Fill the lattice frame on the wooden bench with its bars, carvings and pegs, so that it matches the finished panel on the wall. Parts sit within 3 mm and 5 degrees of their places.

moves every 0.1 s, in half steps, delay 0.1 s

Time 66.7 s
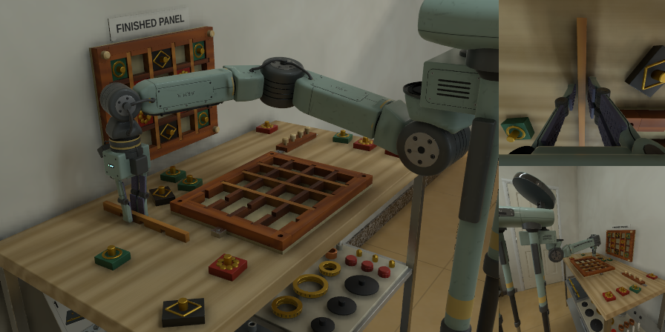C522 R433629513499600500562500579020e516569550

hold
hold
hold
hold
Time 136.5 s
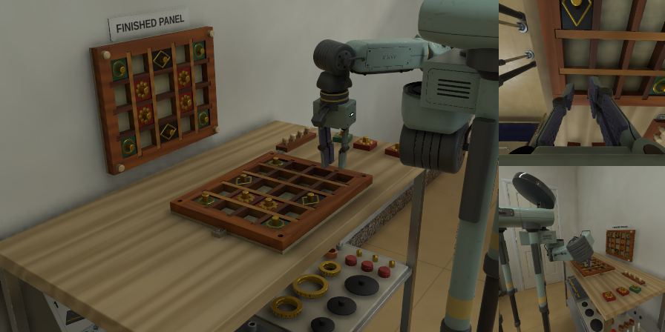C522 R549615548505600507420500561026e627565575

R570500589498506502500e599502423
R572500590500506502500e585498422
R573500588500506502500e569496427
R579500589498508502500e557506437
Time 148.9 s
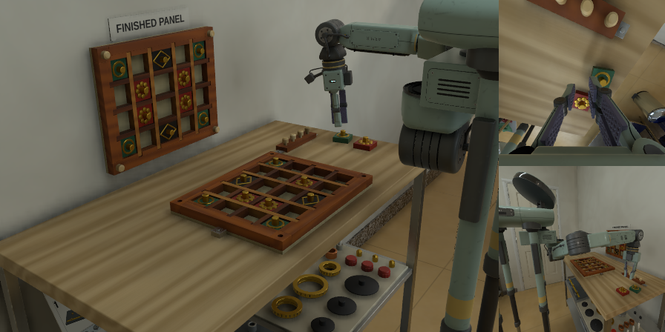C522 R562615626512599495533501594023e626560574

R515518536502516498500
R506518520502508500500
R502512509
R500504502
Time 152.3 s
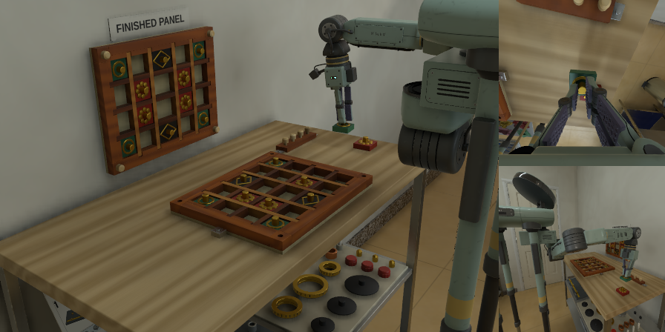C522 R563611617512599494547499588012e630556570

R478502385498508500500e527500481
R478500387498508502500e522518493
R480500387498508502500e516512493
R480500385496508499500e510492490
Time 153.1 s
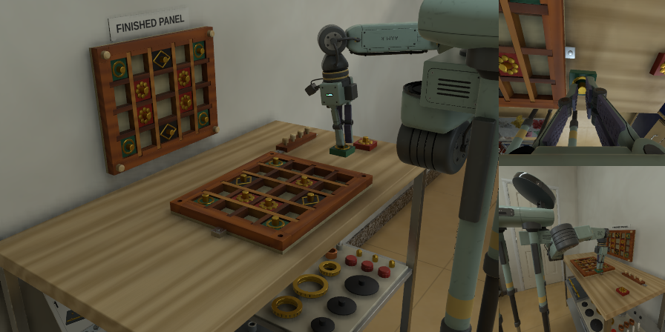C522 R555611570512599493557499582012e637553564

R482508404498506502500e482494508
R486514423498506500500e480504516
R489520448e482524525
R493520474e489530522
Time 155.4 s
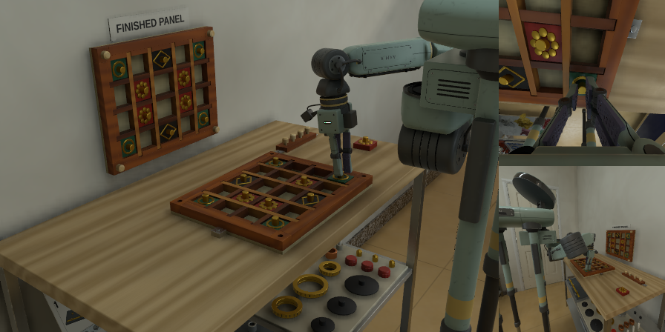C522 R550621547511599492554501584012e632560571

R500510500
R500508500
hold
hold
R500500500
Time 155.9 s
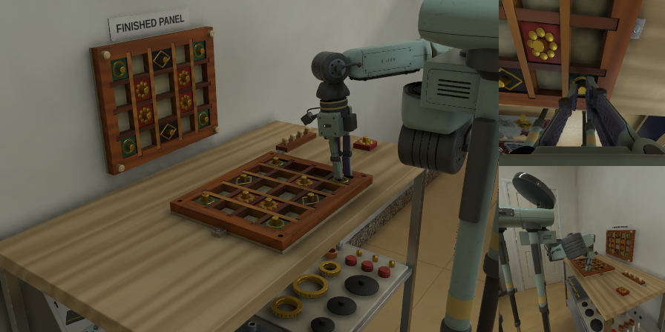C522 R550623547511599492554501584012e632561571

hold
hold
hold
R500500500500500500511
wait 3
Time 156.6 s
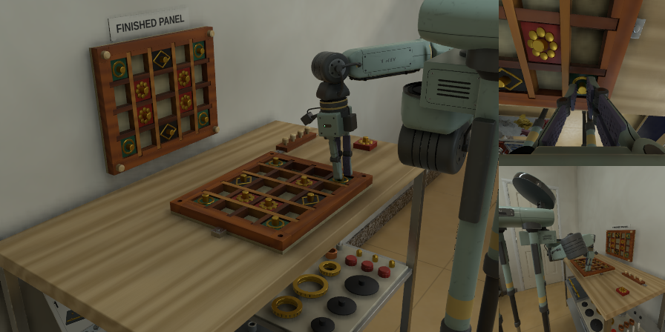C522 R550623547511599492554501584020e632561571

hold
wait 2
R500490500
R503480503
R509468516
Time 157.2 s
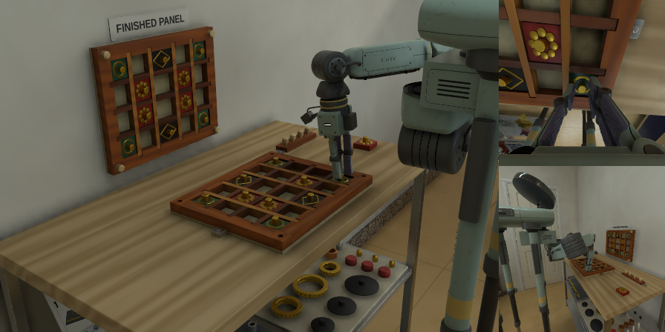C522 R550621547511599492554501584024e632561571

R514464532500500502500
R521476554502502502500
R531490572503502503500
R538498588503502503500
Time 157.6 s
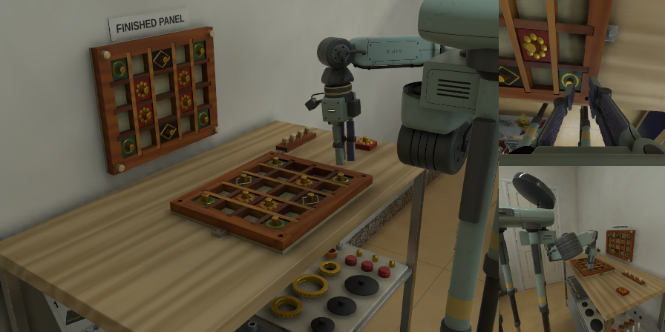C522 R554616555509599493555501584024e637561568

R542500597503502505500
R543500602503502505500e541498464
R544500600505502503500e532486466
R544500600505504503500e524498477
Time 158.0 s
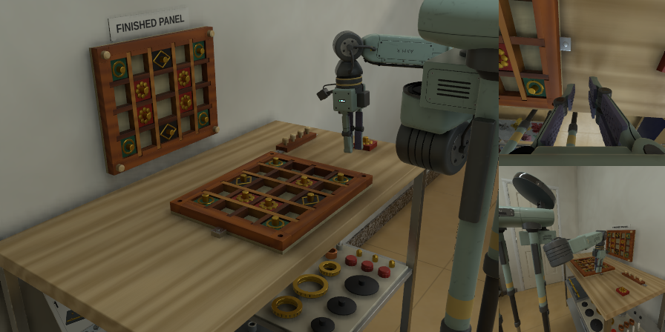C522 R562615575506600494556502583024e646566562

R542500599505504503500
R543500604505502503500
R541500601505502503500
R542500599505502505500
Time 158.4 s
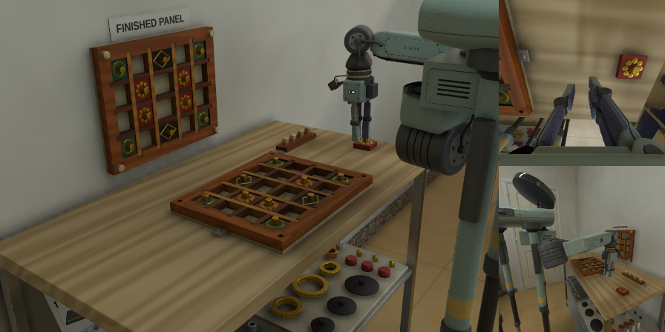C522 R571615595503600496558501582024e650567559

R541502595505502503500
R533508581505502503500
R525516563
R516520540504500501500
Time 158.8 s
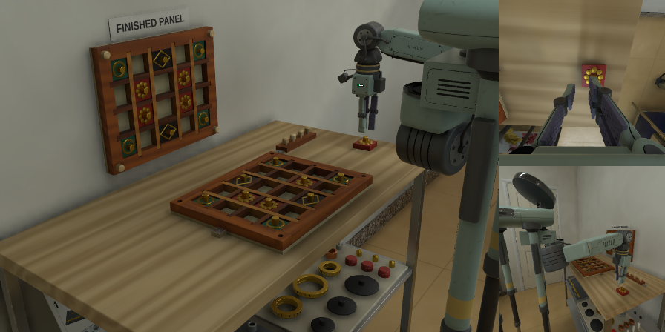C522 R578616613500600498559501581024e650570560

R507518522
R500510508
R500504502502500500500
hold
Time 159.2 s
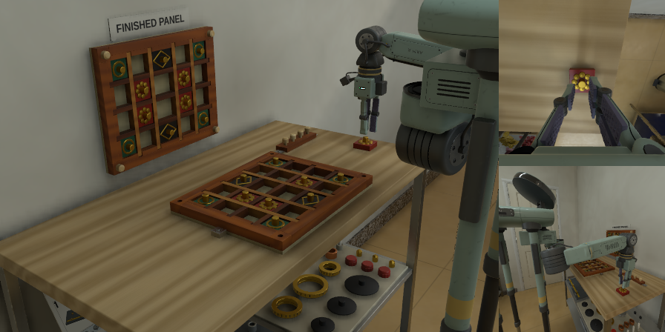C522 R580619618500600499559501581024e649572561

R500500500
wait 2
R498500500
R498500502
hold
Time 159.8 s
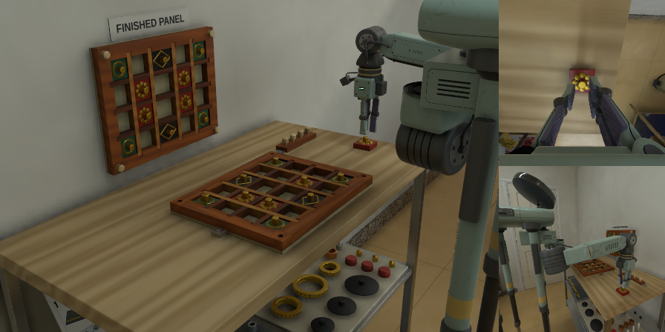C522 R580619617499600500559500581024e650572561

hold
hold
R500510498
R500522498
R500528498
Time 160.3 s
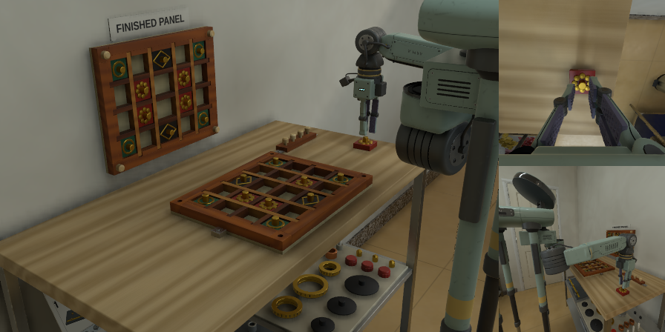C522 R580621617500600500559500581024e649572561

R500524500
R500514500
hold
hold
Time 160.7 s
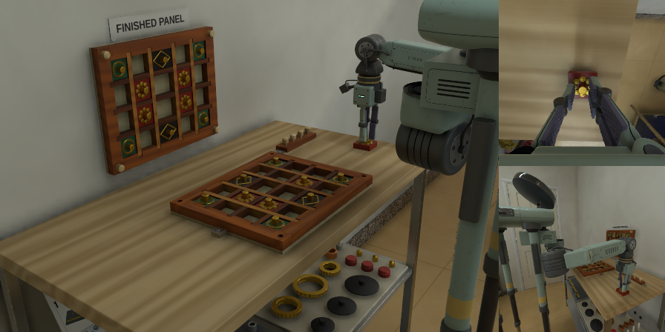C522 R580625617500600500559500581024e650575561

R500500500500502500476
hold
R500500500500500500500
hold
hold
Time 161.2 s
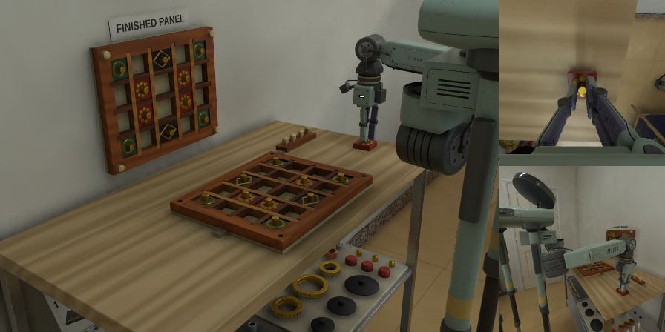C522 R580625617500600500560500580013e650575561

hold
hold
hold
R500486500
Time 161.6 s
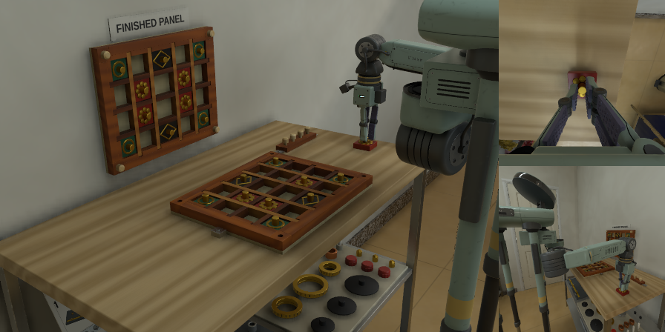C522 R580625617500600500559500580012e650575561

R500470500
R497450495
R490438490
R473448474
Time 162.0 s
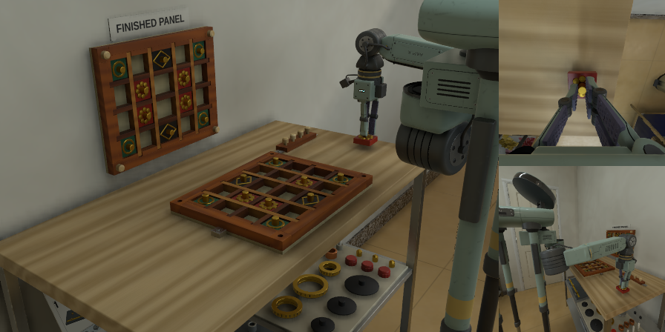C522 R580619617499600500559500580012e650572561

R456470458
R436488437
R426496426500502500500
R418500418
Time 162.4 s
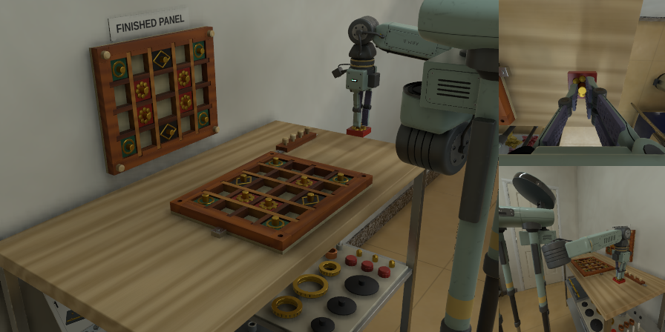C522 R571612609500600500560500580012e647567562

R418500418
R416500418
R416500418498502502500
R414500418
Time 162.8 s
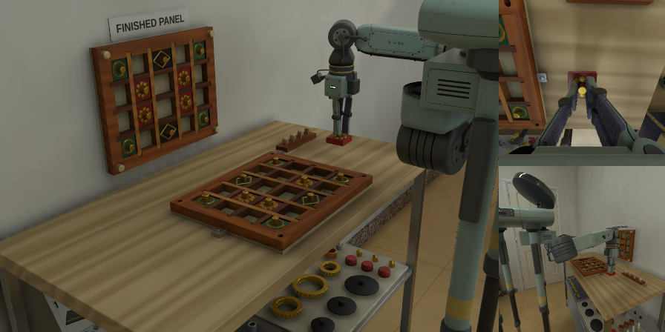C522 R555612592500600501560499580012e641563566

R418500418
R416500416
R416500418500502500500
R417500420e411498540
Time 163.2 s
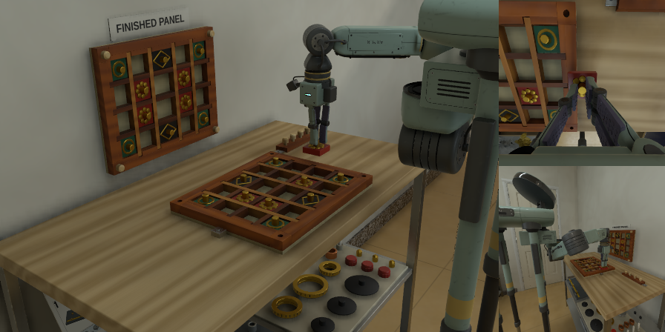C522 R537612575500600500561500579012e627557572

R419502421e407516543
R430508429e415512533
R443512444
R465518466
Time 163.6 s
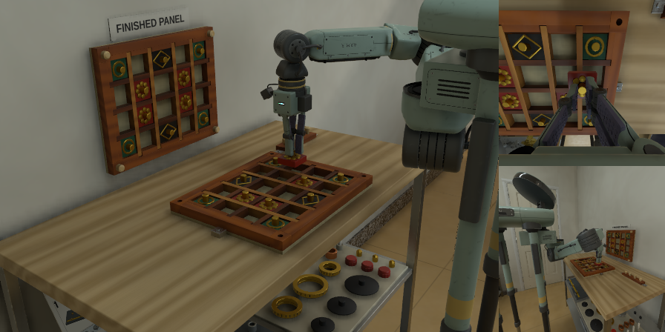C522 R521613558500600501562499579012e608557579

R480520481
R492514492
R498504498
hold
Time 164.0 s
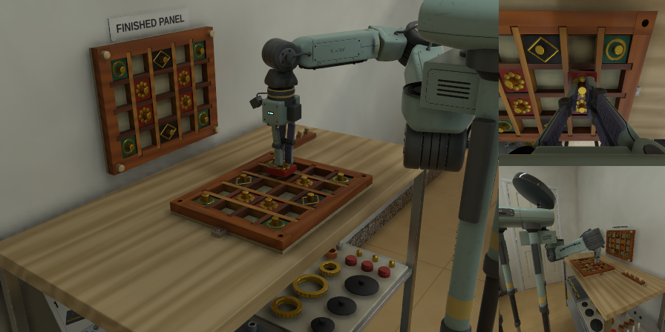C522 R516616553500600500562500579012e602557581

hold
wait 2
R500502500
R500504500
R500506500
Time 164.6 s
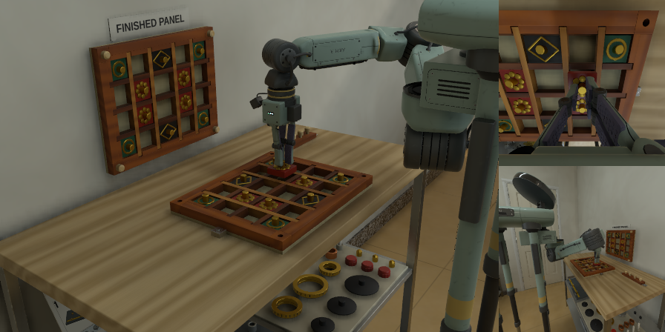C522 R516616553500600500562500579012e602557581

R500506500502498500500
R500508500
R500510500
R500512500
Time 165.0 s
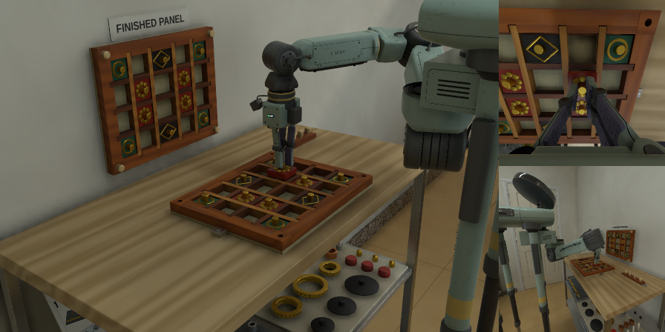C522 R516618553500600501561499579012e602557581

R500512500
R500512500
R500512500
R500512500
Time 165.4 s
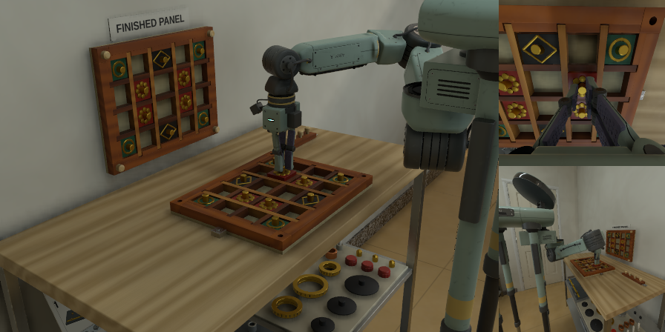C522 R516620553500600501561499579012e602558581

R500512500
R500512500
R500510500
hold
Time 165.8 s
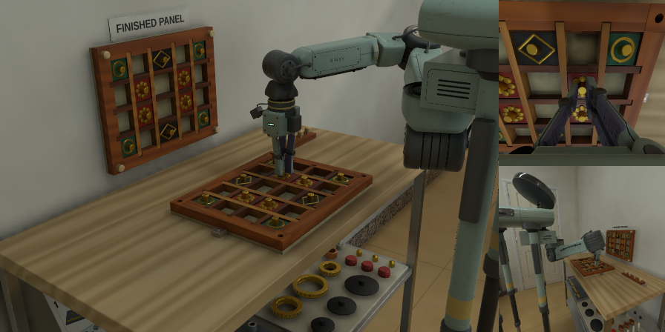C522 R516623553500600501561499579012e602559582

hold
R500500500
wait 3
R500500500500500500511
hold
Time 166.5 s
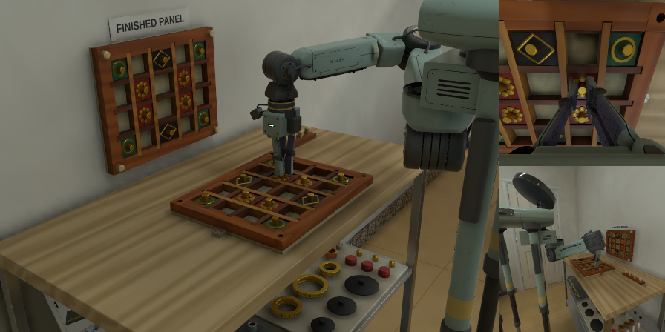C522 R516623553500600501561499579012e602559582

hold
hold
hold
hold
R500488500
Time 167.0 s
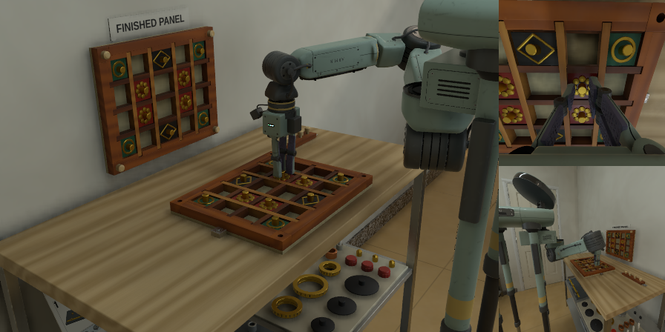C522 R516623553500600501561499579023e602559582

R501476504
R504464519
R506462538
R512474566
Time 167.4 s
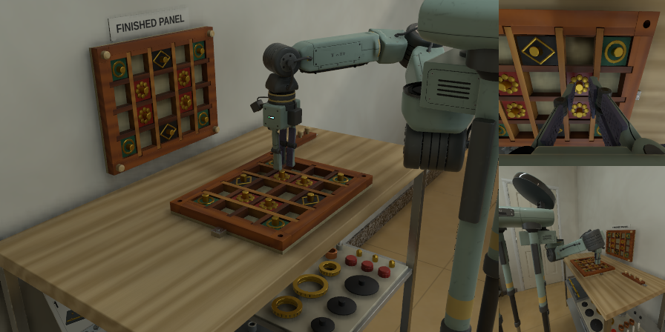C522 R516618556500600501561499579023e603558581

R515490589500500500505
R520500607
R520502613
R520500615500502500500
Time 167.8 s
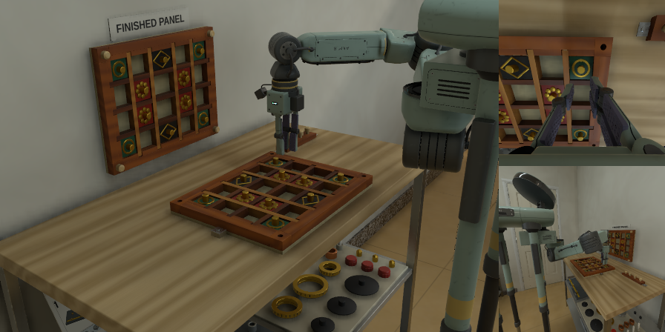C522 R519615574500600500561500579029e609560580

R521500617
R521500617
R521502617
R519500617
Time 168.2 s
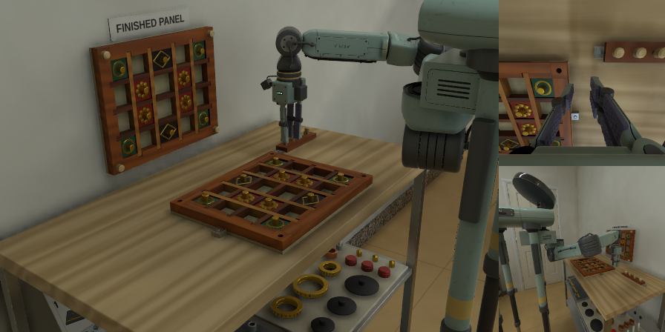C522 R524615598499600500561501579028e612563581

R518502613
R516506596500500500500
R513512579
R509516553
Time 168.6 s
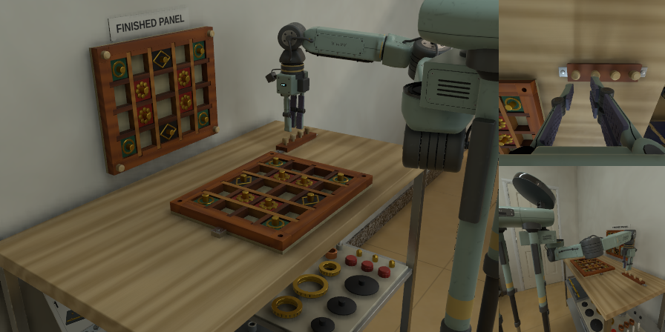C522 R527616620500600499561501579028e609566582

R504518529
R500512510
hold
hold
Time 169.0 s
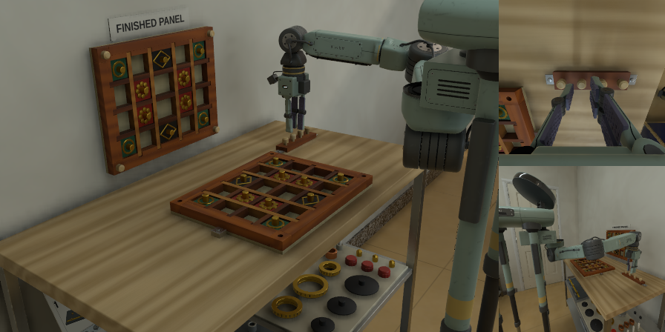C522 R528619626499600499561501579028e608568583

hold
R498512498
R498524498502500498500
R498530498
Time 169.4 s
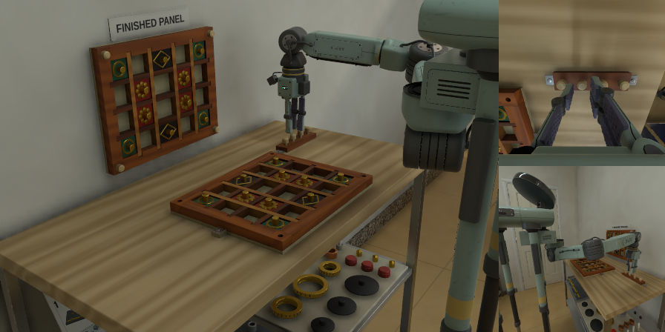C522 R528620625500600500561500579028e608568583

R500526500
R500516500
hold
hold
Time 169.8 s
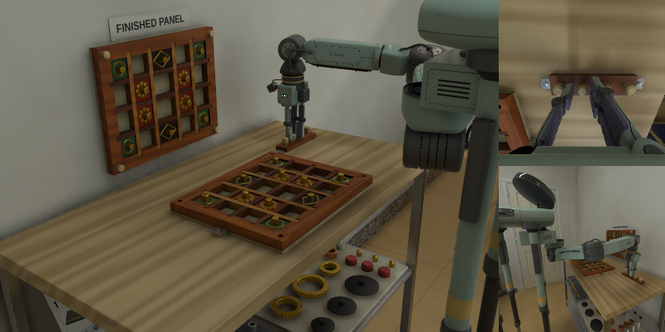C522 R528625625500600501561499579028e608570584

R500500500500500500472
hold
hold
hold
hold
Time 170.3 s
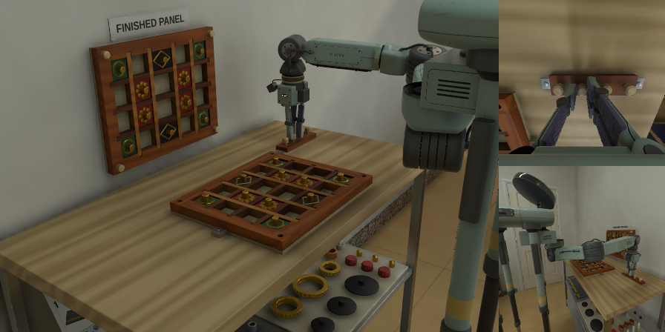C522 R528625625500600501561499579017e608570584

hold
hold
hold
hold
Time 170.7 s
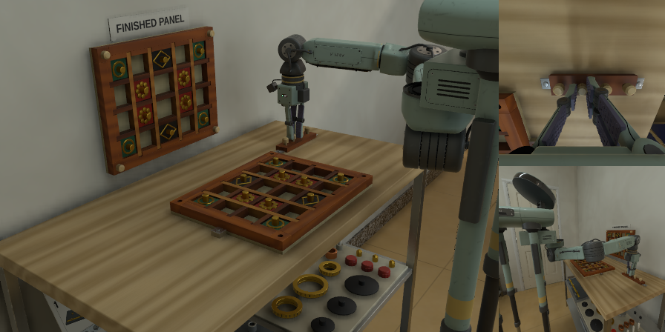C522 R528625625500600501561499579016e608570584

hold
R500486500
R500470500
R497448495
R490438488
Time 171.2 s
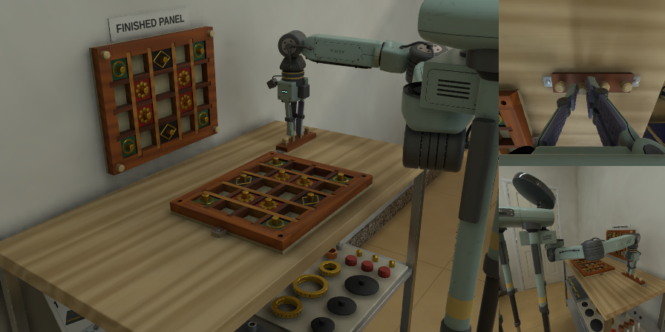C522 R528621625500600501562499579016e608569583

R478448469
R466470451
R452488430
R441496413
